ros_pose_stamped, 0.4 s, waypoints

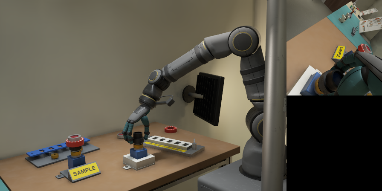R 369 265 92, -1 -2 -100, 12 99 -2, 47, tips 12 10 104, 18 69 106, 4 69 105. Base. Camera -455 858 428, 78 -59 -18, -61 -79 -4
pose: {position: {x: 0.3692, y: 0.2652, z: 0.0919}, orientation: {x: -0.062, y: -0.998, z: 0.009, w: 0.002}}
gripper: {position: 0.0467}
thumb: {thumb_x: 0.0124, thumb_y: 0.0097, thumb_z: 0.1043}
index: {index_x: 0.0181, index_y: 0.0691, index_z: 0.1055}
middle: {middle_x: 0.0036, middle_y: 0.0689, middle_z: 0.1051}
base: {forward: 0.0000, left: 0.0000, turn_left: 0.000}

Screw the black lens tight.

pose: {position: {x: 0.3691, y: 0.2662, z: 0.0927}, orientation: {x: 0.443, y: -0.897, z: 0.000, w: -0.002}}
gripper: {position: 0.0471}
thumb: {thumb_x: 0.0124, thumb_y: 0.0090, thumb_z: 0.1042}
index: {index_x: 0.0181, index_y: 0.0695, index_z: 0.1055}
middle: {middle_x: 0.0037, middle_y: 0.0690, middle_z: 0.1051}
base: {forward: 0.0001, left: 0.0000, turn_left: 0.000}
